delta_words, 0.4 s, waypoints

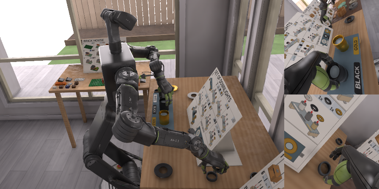R 249 883 739, -1 100 0, 100 1 3, 58, tips 15 10 124, 24 83 125, 6 83 125, -10 40 66, -21 39 60. L 71 812 1229, 1 100 1, -50 -1 87, 54, tips 15 -11 124, 24 -80 125, 6 -79 125, -10 -40 66, -21 -39 59. Base. Camera 1752, -4 52 85, 100 8 0

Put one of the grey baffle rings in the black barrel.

R open 1t500500500i500500500m500501500r500500500l500500500 L left 1 cw 21 close 19t501478497i499513498m500512498r500500495l501499496 B500500500
